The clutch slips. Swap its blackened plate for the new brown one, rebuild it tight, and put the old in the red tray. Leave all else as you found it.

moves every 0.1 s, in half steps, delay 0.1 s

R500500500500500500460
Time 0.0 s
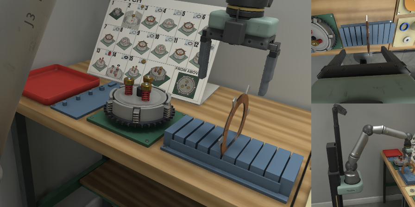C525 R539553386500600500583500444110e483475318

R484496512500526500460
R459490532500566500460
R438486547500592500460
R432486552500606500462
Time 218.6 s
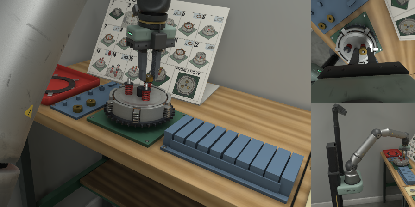C525 R500569432500600500591500541024e479490346

R500500500500612500500
R499500498500612500500
R499500498500612500500
R499500498500614500500
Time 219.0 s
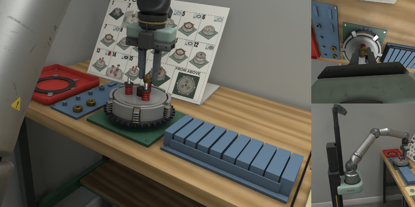C525 R500569432500600500590500456024e474490348

R499500498500612500500
R499500498500612500500
R499500498500612500500
R499500498500612500500
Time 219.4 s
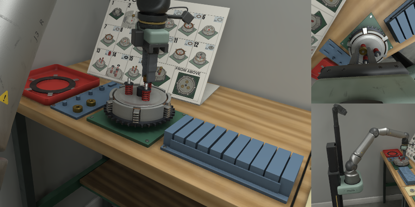C525 R500569432500600500524500403024e468490349

R499500498500612500500
R500500500500614500500
R500500500500614500500
R500500500500612500500
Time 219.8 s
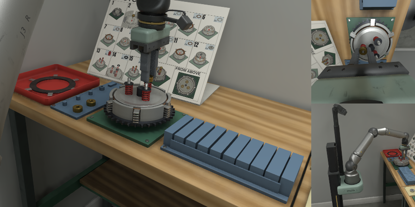C525 R500570432500600500441500419024e463491351

R500500500500612500500
R500500500500614500500
R500500500500612500500e471512514
R500500500500612500500
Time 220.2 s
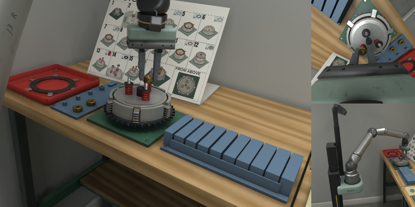C525 R500570432500600500400500493024e458493353

R500500500500588500500
R500500500500542500500
hold
hold
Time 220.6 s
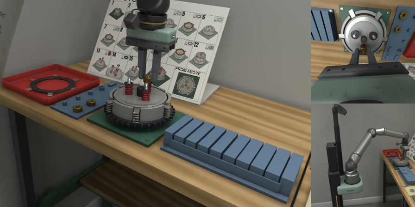C525 R500570432500600500410500543024e454495356

R500500500500498500510
R500500500500498500508
hold
hold
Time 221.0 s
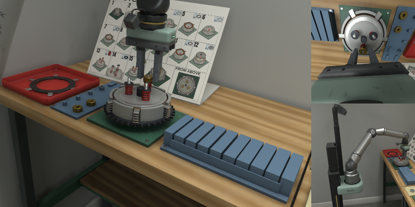C525 R500570432500600500409500542032e454495356

R500500500500492500500
R500500500500452500500
R500500500500410500500
R500500500500392500500
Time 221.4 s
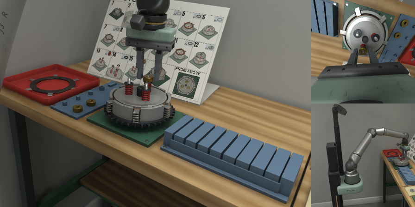C525 R500570432500600500402500517032e455494355

R500500500500388500500
R500500500500386500500
R500500500500386500500
R500500500500388500500
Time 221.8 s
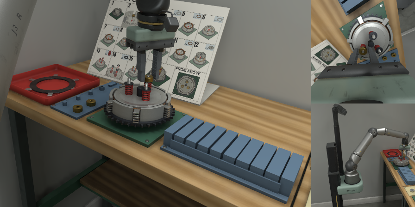C525 R500570432500600500423500436032e460492353

R500500500498388501500
R500500500498388501500
R500500500500388500500
R499500498500388500500
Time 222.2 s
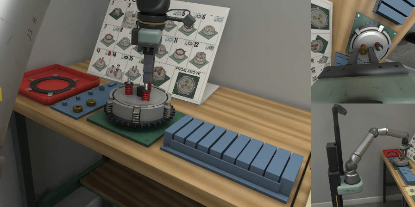C525 R500570432500600500499500400032e466491351

R500500500500388500500
R500500500501388502500
R500500500500388500500
R500500500500386500500
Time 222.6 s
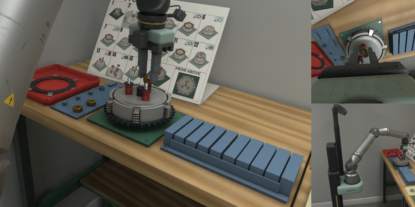C525 R500570432500600500576500435032e471490348

R500500500500386500500
R502500499500388500500
R500500500500388500500
R500500500500388500500
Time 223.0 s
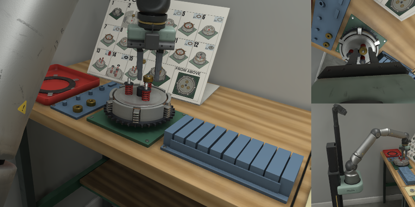C525 R500570432500600500598500517032e476490347

R500500500500388500500
R500500500500388500500
R500500500500388500500
R500500500500386500500
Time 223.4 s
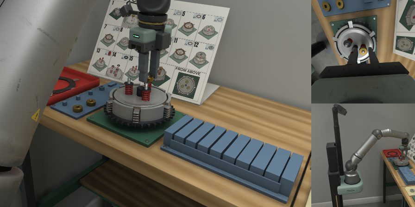C525 R500570432500600500550500586032e482491345

R500500500500388500500
R500500500500388500500
R500500500500388500500
R500500500500388500500
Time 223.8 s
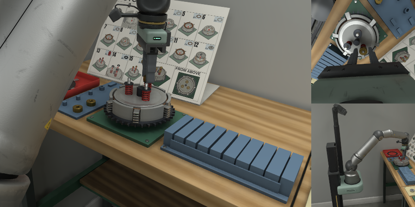C525 R500570432500600500466500594032e487492344

R500500500500388500500
R500502500500386500500
R500502500500396500500
R500500500501436502500
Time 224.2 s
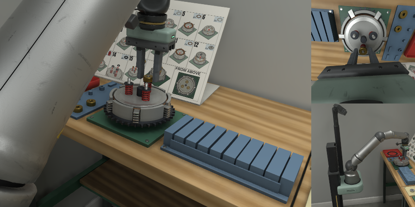C525 R500570432500600500406500535032e493494343

hold
R500500500500498500500
hold
R500500500500500500468
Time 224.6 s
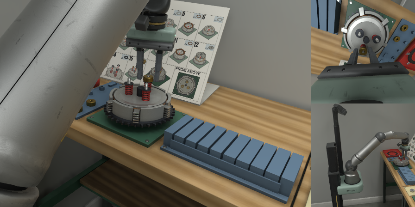C525 R500570432500600500401500517032e495495343

hold
hold
hold
R500500500500508500500
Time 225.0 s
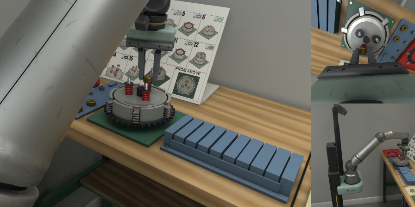C525 R500570432500600500401500517023e495495343

R500500500500548500500
R500500500500592500500
R500500500500610500500
R500500500500612500500
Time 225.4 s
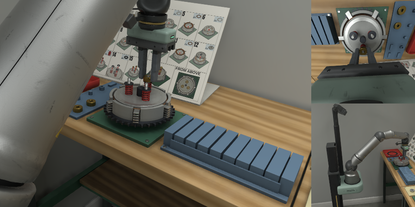C525 R500570432500600500420500560023e492494343

R500500500500612500500
R500500500500614500500
R500500500500614500500
R500500500500612500500
